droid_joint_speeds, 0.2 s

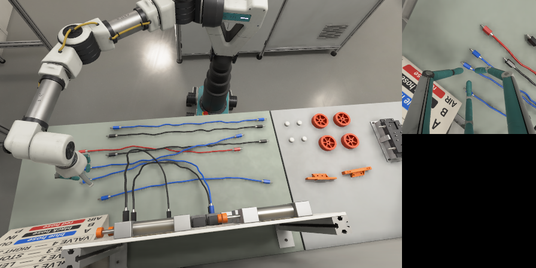R joints 99 56 -88 57 -100 92 70, 663 -514 75, 6 -16 -99, -35 92 -17, 34, tips 0 -23 200, 20 12 199, -20 11 200. Torso joints 291. Base. Camera 797 -125 904, -38 3 -93, -6 100 6

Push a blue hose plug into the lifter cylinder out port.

[-0.02, 0.00, -0.01, 0.00, -0.01, -0.03, 0.01, 0.82, 0.000, 0.009, 0.001, -0.005, -0.006, -0.002, 0.008, -0.003, 0.000, 0.000, 0.000, 0.000, 0.00]
